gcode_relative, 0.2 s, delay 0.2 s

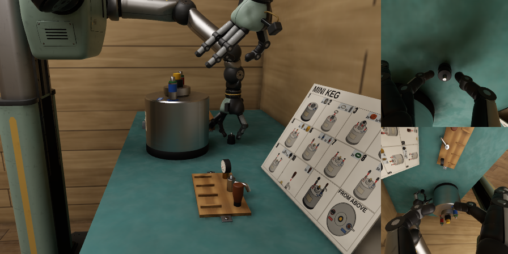R 527 -288 340, -17 38 -91, -92 -40 0, 33, tips 0 -26 129, 23 99 133, 0 24 130, -23 103 129. L 596 78 37, 0 0 -100, 78 -62 0, 41, tips 0 30 145, 23 -103 129, 0 -28 146, -23 -102 130. Base. Camera 355 -1030 388, 7 96 -28, 100 -7 0

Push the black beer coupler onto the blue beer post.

T1 G91 G1 X0.0 Y0.0 Z0.0 A0.0 B0.0 C0.0 S32.7
T2 G91 G1 X0.0 Y0.0 Z0.0 A0.0 B0.0 C0.0 S34.3
T2 M100 (thumb) 0.0 -3.8 0.0
T2 M100 (middle) 0.0 4.2 0.0
